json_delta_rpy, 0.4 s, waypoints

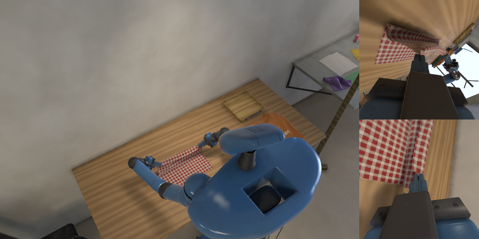R 591 -161 925, 42 61 -67, 67 30 68, 2. L 615 171 928, -5 -74 -67, 38 -63 67, 2. Base. Camera -433 598 2741, 55 -32 -77, -54 -84 -3

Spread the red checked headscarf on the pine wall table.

{"right": {"position": {"x": -44.1, "y": 2.0, "z": -32.9}, "rotation": {"roll": -5.1, "pitch": -4.4, "yaw": 6.8}, "grip": 0.05}, "left": {"position": {"x": -41.7, "y": 0.6, "z": -24.3}, "rotation": {"roll": 1.1, "pitch": -6.8, "yaw": -12.8}, "grip": 0.06}, "base": {"forward": -0.1, "left": 0.0, "turn_left": 0.0}}
